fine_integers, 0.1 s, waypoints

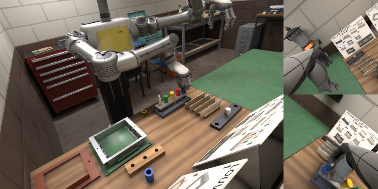R 568 144 92, 1 4 -100, 100 9 1, 25, tips 15 27 134, 26 68 136, 6 68 135, -11 47 60. L 615 335 363, 0 0 -100, -100 0 0, 66, tips 12 -10 134, 25 -92 136, 6 -92 136, -11 -44 71. Base. Camera 1066 -433 534, -73 44 -53, 58 80 -13
56759,14366,9161,-21023,-23080,-553,2513,1470,2702,13400,2593,6821,13598,648,6849,13469,-1133,4698,6037,61480,33517,36303,22201,-22201,-11,6562,1190,-993,13415,2540,-9185,13550,641,-9165,13572,-1070,-4369,7118,0,0,0

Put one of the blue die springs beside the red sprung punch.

56819,14039,10528,-21039,-23123,-558,4386,1363,1758,13402,2560,8209,13499,649,8064,13477,-1133,4398,6737,61505,33482,36302,22210,-22209,-11,6562,1168,-970,13412,2514,-9169,13553,638,-9185,13575,-1071,-4389,7102,0,-2,-2
